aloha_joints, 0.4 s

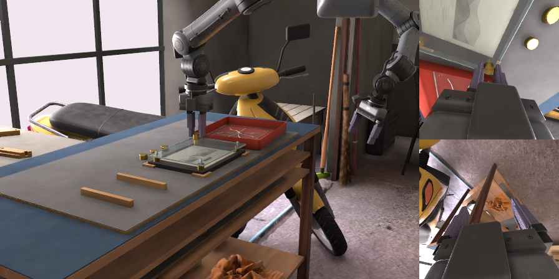R joints -55 26 -61 108 60 -26 142, -67 -121 832, 30 0 -95, -73 65 -23, 94. L joints 55 66 -85 98 -64 -17 -150, 390 399 919, 0 0 -100, 100 3 0, 24. Torso joints 578. Base. Camera -167 1670 1260, 36 -90 -25, -93 -37 0
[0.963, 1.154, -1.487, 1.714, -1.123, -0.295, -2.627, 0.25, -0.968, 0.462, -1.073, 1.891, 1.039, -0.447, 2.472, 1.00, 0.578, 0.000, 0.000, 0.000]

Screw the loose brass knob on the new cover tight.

[0.973, 1.154, -1.500, 1.715, -1.120, -0.293, -2.802, 0.41, -0.968, 0.462, -1.073, 1.891, 1.039, -0.447, 2.472, 1.00, 0.578, 0.000, 0.000, 0.000]
